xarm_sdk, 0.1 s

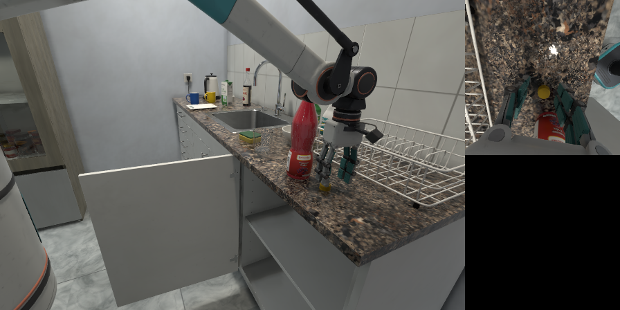R 569 -639 962, 0 0 -100, -56 83 0, 60. Camera -54 -575 1259, 86 34 -39, 37 -93 0
arm.set_servo_cartesian([569.2, -639.0, 962.5, -180.0, 0.2, -145.6])
arm.set_gripper_position(425)

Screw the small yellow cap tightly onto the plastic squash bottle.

arm.set_servo_cartesian([570.0, -637.8, 961.5, -180.0, 0.2, -145.6])
